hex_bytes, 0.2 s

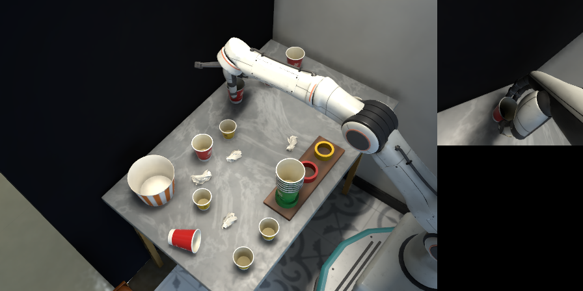R -17 1072 993, -1 100 0, 12 0 99, 61, tips 21 24 177, 34 107 178, 9 107 178, -14 57 94, -31 55 85. Base. Camera 1152, -6 82 57, 100 7 0

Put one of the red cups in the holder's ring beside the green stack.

8008008008008008009D18017FB8018007E18018007E2800800800800800800800800800800
